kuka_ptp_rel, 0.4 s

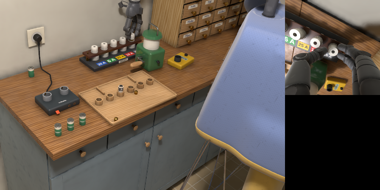R joints 127 36 -136 106 -61 21 -123, 768 -281 959, 0 0 -100, 11 -99 0, 31, tips 0 -27 177, 15 26 178, -15 26 178. Torso joints 628. Camera -201 1221 1817, 41 -71 -57, -83 -55 9

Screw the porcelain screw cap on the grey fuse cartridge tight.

PTP_REL {A1 0.11, A2 -0.25, A3 -0.42, A4 -0.10, A5 0.38, A6 0.19, A7 -5.77}
GRIP(30.5)
